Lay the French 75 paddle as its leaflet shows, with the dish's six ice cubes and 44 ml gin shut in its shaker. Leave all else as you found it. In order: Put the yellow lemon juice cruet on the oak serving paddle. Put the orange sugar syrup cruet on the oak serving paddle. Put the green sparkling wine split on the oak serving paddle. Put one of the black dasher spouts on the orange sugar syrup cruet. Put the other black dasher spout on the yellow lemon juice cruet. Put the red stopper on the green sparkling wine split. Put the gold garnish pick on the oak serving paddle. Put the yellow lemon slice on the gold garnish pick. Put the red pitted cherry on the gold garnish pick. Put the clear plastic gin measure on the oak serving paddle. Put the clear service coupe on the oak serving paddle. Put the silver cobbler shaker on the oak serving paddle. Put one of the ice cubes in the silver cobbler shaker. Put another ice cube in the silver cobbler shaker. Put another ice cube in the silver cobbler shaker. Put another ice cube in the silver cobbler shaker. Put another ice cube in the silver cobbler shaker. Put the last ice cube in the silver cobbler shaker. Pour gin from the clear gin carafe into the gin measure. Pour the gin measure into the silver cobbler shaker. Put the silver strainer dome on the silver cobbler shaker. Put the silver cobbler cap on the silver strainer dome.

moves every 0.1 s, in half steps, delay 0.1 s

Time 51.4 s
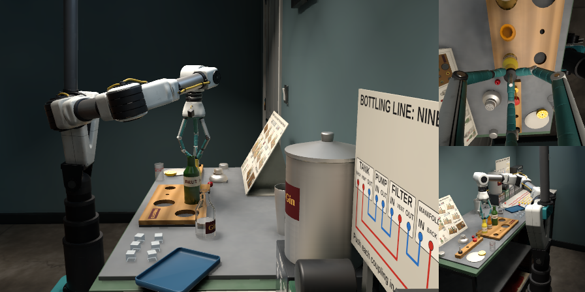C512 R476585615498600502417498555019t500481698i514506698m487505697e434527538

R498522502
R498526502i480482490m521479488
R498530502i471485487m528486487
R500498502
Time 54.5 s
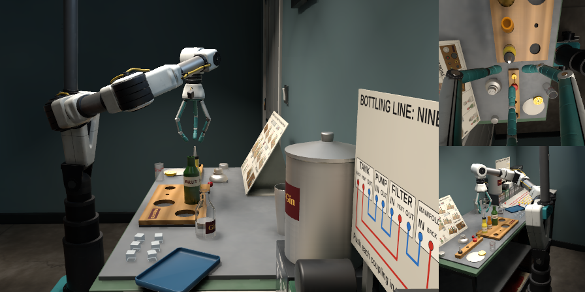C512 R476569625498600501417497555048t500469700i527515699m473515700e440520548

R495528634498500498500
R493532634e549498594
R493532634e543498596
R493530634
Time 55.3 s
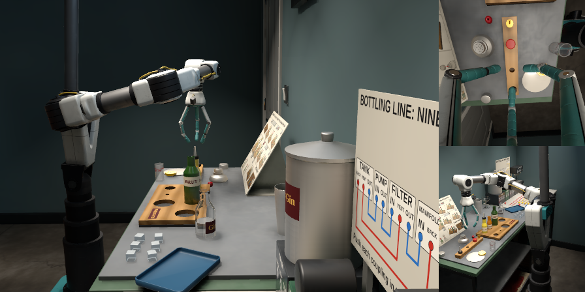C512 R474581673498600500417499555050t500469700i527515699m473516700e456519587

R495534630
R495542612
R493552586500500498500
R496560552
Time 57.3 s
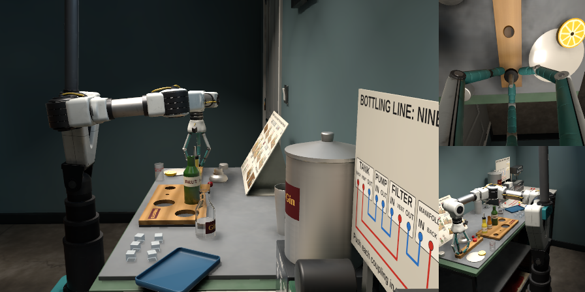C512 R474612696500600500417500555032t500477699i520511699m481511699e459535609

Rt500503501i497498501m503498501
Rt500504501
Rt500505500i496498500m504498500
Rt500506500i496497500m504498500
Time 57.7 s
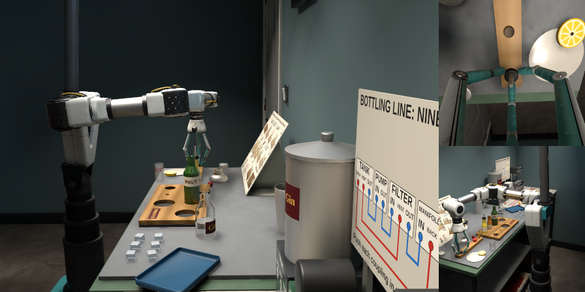C512 R475612696500600500417500556026t500480700i517510700m484510700e459535609

Rt500510497i489494496m511493496
Rt500519493i477487490m523486490
Rt500525490i469482485m531482485
Rm531482485
Rt500523491i470482485m531482485
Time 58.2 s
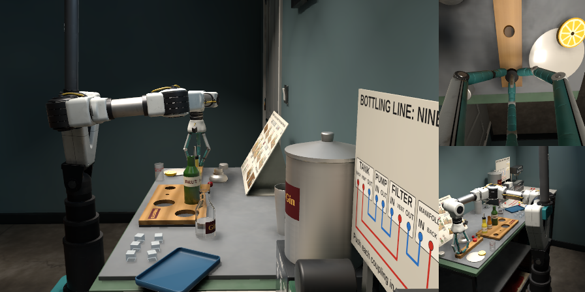C512 R474612696500600500417500555020t500484698i514509698m486508699e459535609

hold
Ri471482486
hold
hold
R498472500t500518494i476485489m527486488
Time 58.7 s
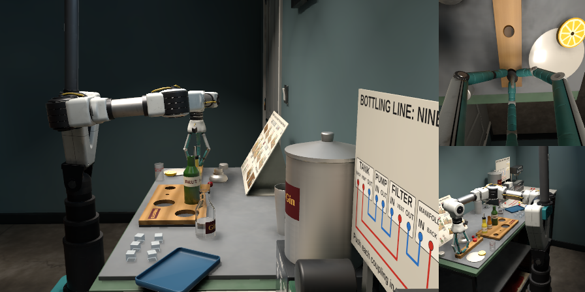C512 R474612696500600500417500555017t500485698i513508698m487508698e459535609

R498444498t500514496i481489493m521489492
R498424484i481489492
R498422464500502500500i480489492
R500428432500504500500
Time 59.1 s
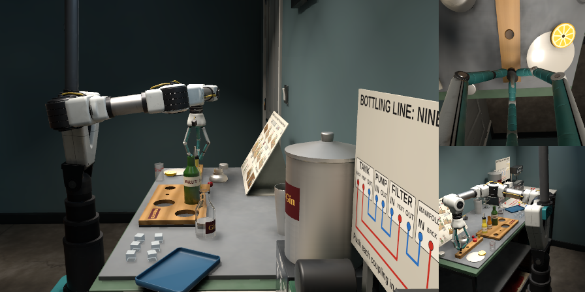C512 R474602693500600500417500556018t500484698i513508698m487508698e459529605

R501434406500506500500
R501440390500506502500
R499440384500506502500
R501442384
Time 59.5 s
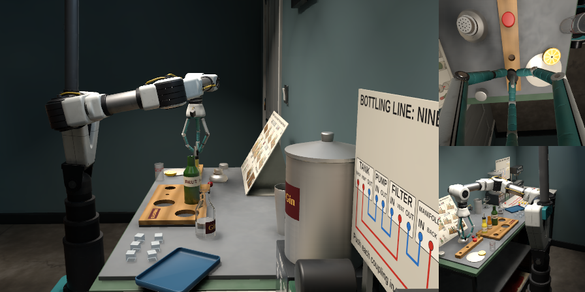C512 R475590675500600501419499559018t500484698i513508698m487508698e457524587

R501440386500506502500t500516495i478488491m522487490
R501440386
R501440386498506502500
R501442386498506502500t500515495m523487490
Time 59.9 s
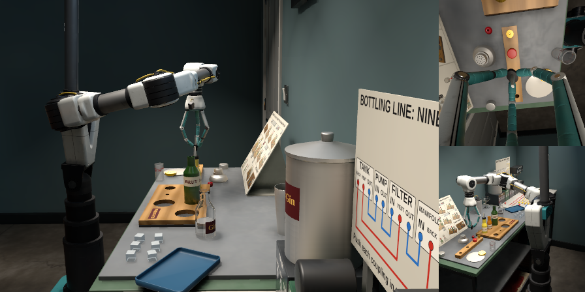C512 R475580654499600502421499561018t500484698i513508698m487508698e451520569

R501442386498506502500t500514495i480488491m521488491
R501440386500506502500
R499440386500506502500e445486412
R499442384500506500500e440480420
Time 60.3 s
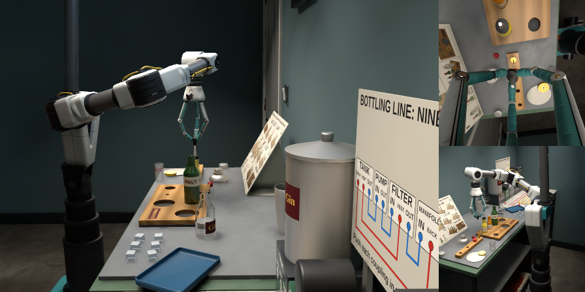C512 R476570633499600502423498564018t500484698i513508698m487508698e442518552

R501444384498506500500e432470422
R501454380498506502500e430478424
R501464380498506502500
R501486384500506502500
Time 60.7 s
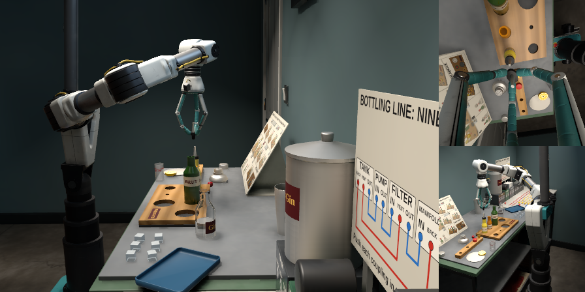C512 R476561611498600502426497567018t500484698i513508698m487508698e430514539

R501506396
R500534424498504500500
R498556456498502500500
R498570482
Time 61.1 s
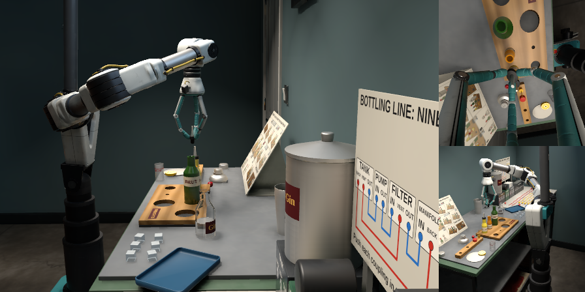C512 R476566596498600503428497569018t500484698i513508698m487508698e423519530

R498574496
R498570502
R498562504
R498540504
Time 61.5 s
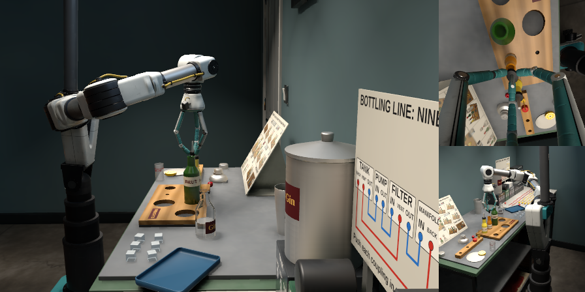C512 R476579595498600502427497569019t500484698i513508698m487508698e422525527

R498518502
hold
R496498502i478489491
hold
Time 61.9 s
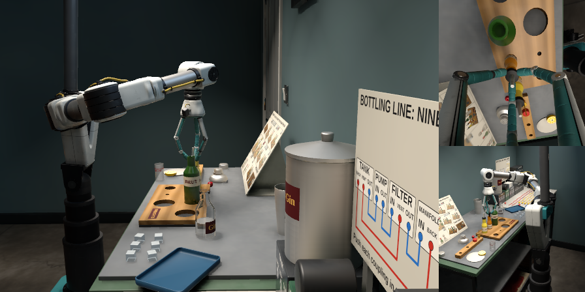C512 R476582595498600502427497569021t500483698i514508698m486508698e422526527

hold
R496502504e496498496
R494504506i477487490m524488490
R494508506
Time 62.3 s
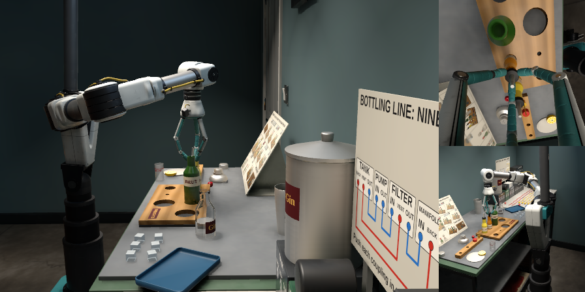C512 R476583595498600502427497569022t500483698i515509699m486508699e421525527

R496508504t500517495i475486489m525487489
R498510502
R498510502t500518494i474485488m526486488
R498514502t500521493i471484487m530485487
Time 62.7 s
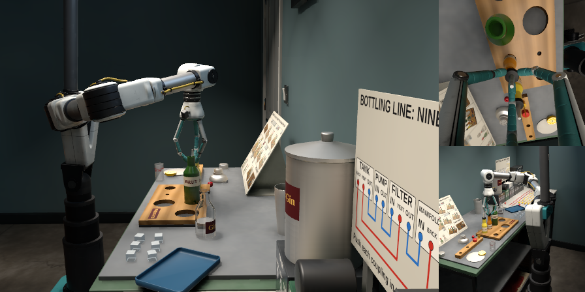C512 R476584595498600502427497569021t500482698i515509698m486508698e421526527

R498518502t500523492i468482485m532484485
R498520502
R498524500i469482486
R498528500t500525491i470482487m530482486
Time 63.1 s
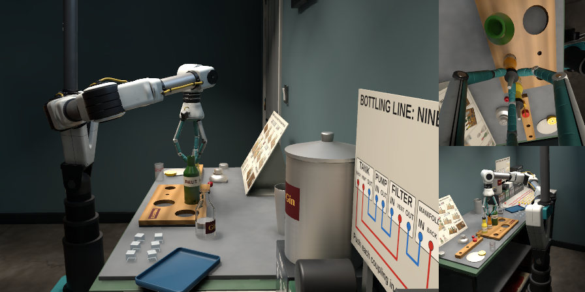C512 R476584596498600502427497569021t500482698i514509697m486508698e421526527

R498532500
R500498500
Ri469481485
R496476504
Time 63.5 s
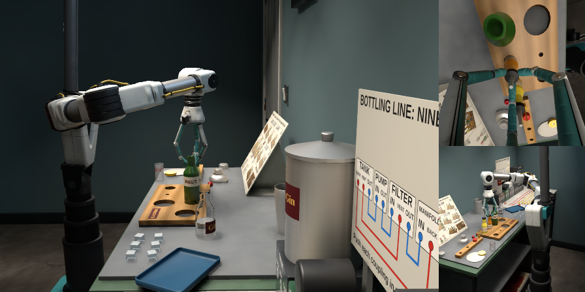C512 R476585595498600502427497569021t500483698i515510699m486509698e421527527

hold
hold
hold
R496490502500500498500
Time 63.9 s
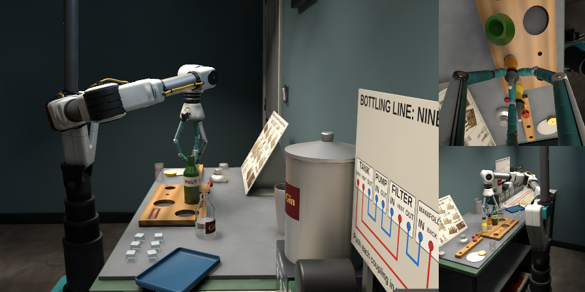C512 R476585595498600502427497569021t500483698i514510699m486509698e421526527

R496484502498500494500
R496484500496500488500
R498486502496500484500
R498490502498500488500
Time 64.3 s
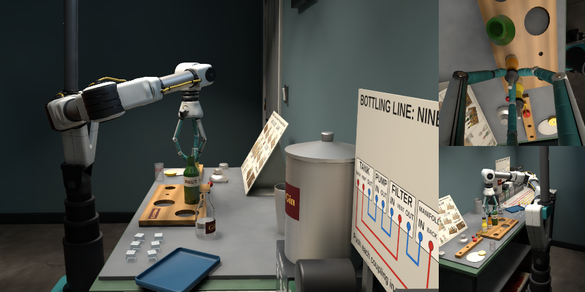C512 R476583595504600501427502569021t500483698i514510699m486509699e420525526

Rt500524492i468480484m530481486
hold
hold
hold
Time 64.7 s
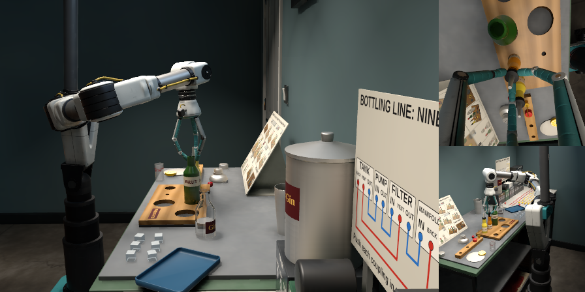C512 R476582595506600500428504569021t500482698i514510699m486509699e419525525

hold
R496504502
R496508502
R496512502
R498510502
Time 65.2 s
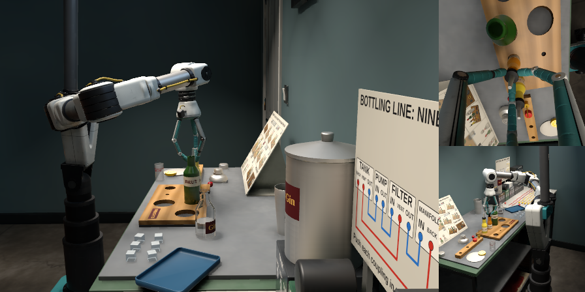C512 R476583595506600500428504569021t500482698i514510699m486509699e419526525

R498512502
R498512502
R498512502
R498510502
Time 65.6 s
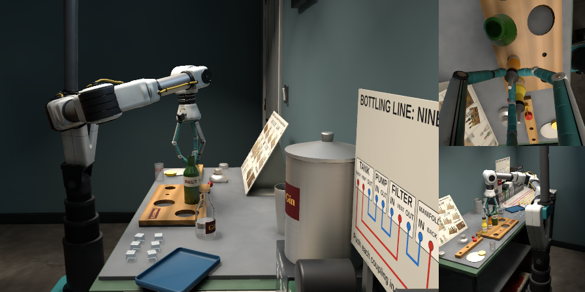C512 R476586595506600500428504569021t500482698i514510699m486509699e419527525

R498510502t500523492i467481483m530481485
R498512502
R498512502
R498512502
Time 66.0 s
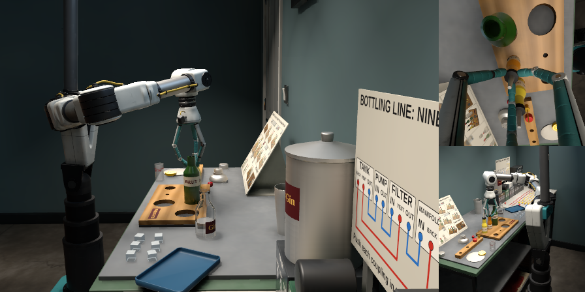C512 R476588595507600501428504569021t500482698i513510698m485508699e419528525

R498516502
R498520502498500500500
R498524502i469480484m531483486
R500526500t500525491i471481487
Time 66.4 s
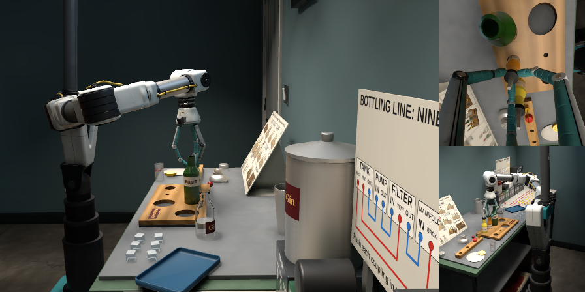C512 R476588595508600500428505569021t500482698i513510698m485508698e419528525

R500530500
R500498500500500502500
R500498500
hold
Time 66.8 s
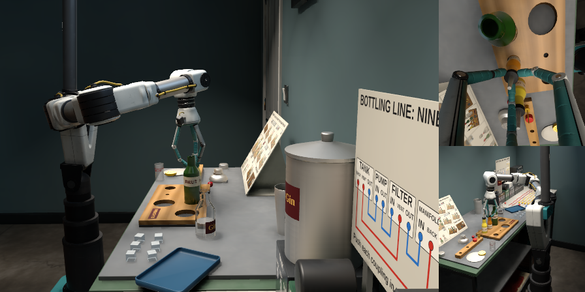C512 R476588595507600500428505569021t500483698i514510698m486509698e419528525

hold
hold
hold
R498498502
hold
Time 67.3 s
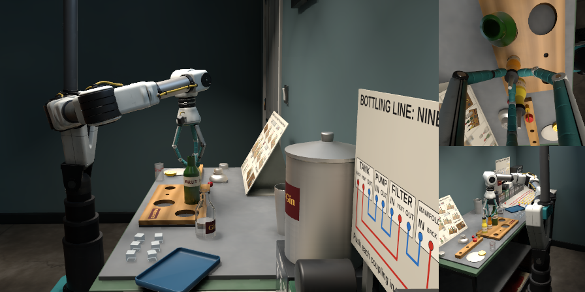C512 R476588595507600500428505569021t500483698i514510698m486509698e419528525

Ri470481485m531481485
hold
R498498502
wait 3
Rt500518494i477485490m523486490
Rt500506498i492495497m508495497
Rt500499500i501500500m499500500
Rt500499500i501501500m499501500
Rt500498500i501501500m499501500
Rt500498500i501501500m499501500
Rt500494500i506503500m494503500
Ri507502500
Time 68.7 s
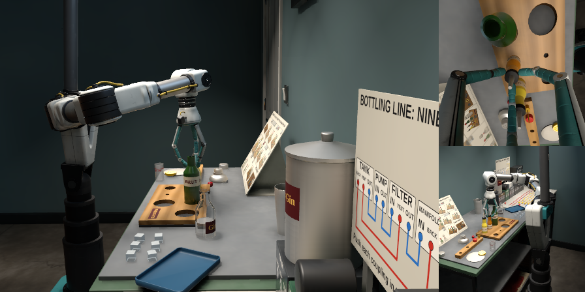C512 R476588595507600500428505569028t500479698i516512699m483510699e419528525

Rt500496501
Rt500498501i503500501m498501501
R498492502
R496466502
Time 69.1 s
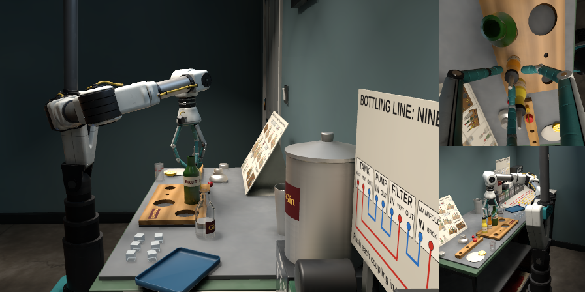C512 R476588595507600500428505569041t500473699i524514700m477514700e419528525

R496436504
R498406508
R498394518t500497500i502501500m498501500
R498408550498498502500t500495500i504502500m495503500
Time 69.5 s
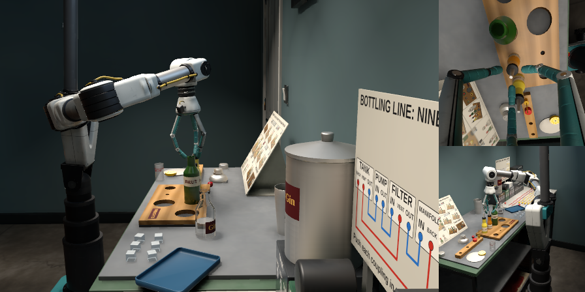C512 R476574596507600501428505569042t500472699i524514700m476514700e420523527

R495436586498494504500t500495500e550456554
R495476616498492504500
R495508628500490504500
R493536628500490504500
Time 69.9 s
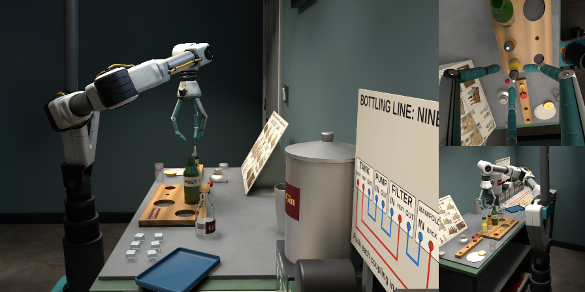C512 R475567613505600500425504566052t500467699i528516700m472516700e431516539

R493556622500490504500
R493570614500490502500
R493582608500490502500
R493586602502490502500
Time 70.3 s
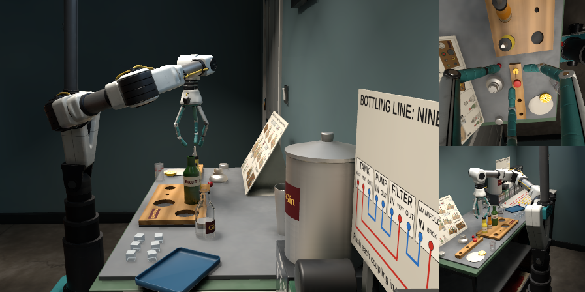C512 R475579634503600499421503561052t500467699i528516700m472516700e443519553

R495588600502490504500
R495586592502492504500
R496584578500492502500
R496576552e522532538
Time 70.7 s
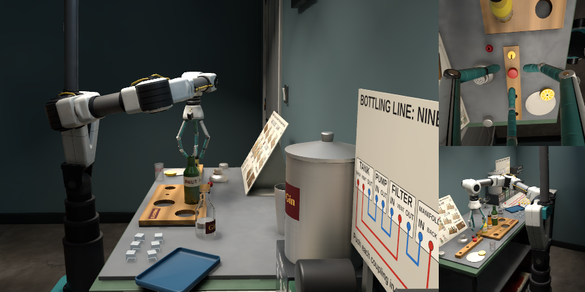C512 R474595650500600499417500556052t500467699i528516700m472516700e451526566

R496566528
R496542508
R498518502
hold
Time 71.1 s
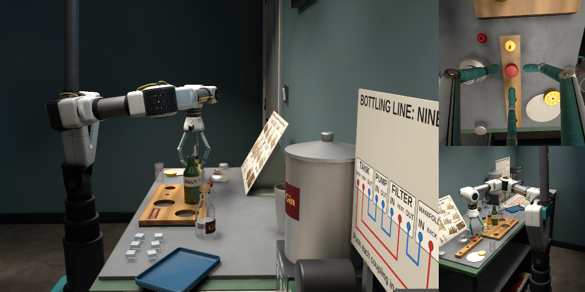C512 R474604654500600499417500555052t500467699i528516700m472516700e453530568

hold
R498512502t500503500i497498500m503498500
R498528500t500505500i495497500m505497500
R498538498
R500536498t500501500i498499499m502499499
